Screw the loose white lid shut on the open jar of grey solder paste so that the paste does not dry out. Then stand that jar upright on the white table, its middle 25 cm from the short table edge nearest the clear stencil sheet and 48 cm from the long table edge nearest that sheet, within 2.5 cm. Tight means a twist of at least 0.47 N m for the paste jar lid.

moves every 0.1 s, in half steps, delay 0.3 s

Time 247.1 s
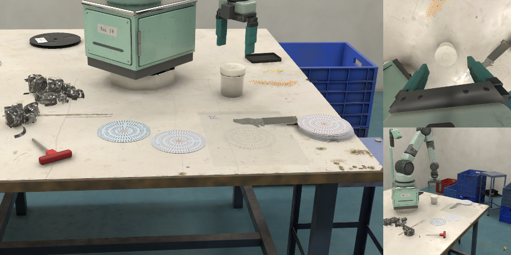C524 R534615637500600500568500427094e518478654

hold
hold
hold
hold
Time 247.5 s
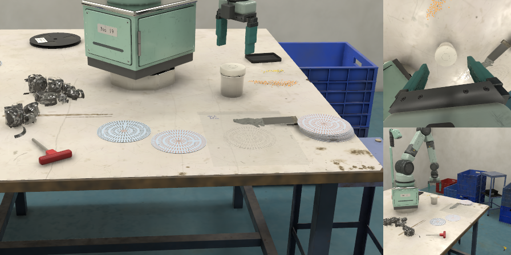C524 R534615637500600500568500427094e518478654

done
